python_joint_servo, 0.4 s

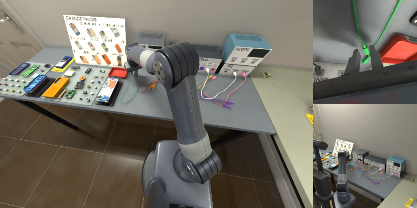R joints -38 44 62 -1 49 3, 566 395 853, 34 24 -91, -59 81 0, 23. Torso joints 343. Base. Camera 10 164 1355, 53 7 -84, 13 -99 0
arm.servo_j([-0.669, 0.776, 1.075, -0.026, 0.861, 0.053])
arm.gripper.move(0.023)
torso.move(0.343)
base.move(0.000, 0.000, 0.000)

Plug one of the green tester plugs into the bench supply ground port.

arm.servo_j([-0.667, 0.848, 1.000, -0.024, 0.865, 0.051])
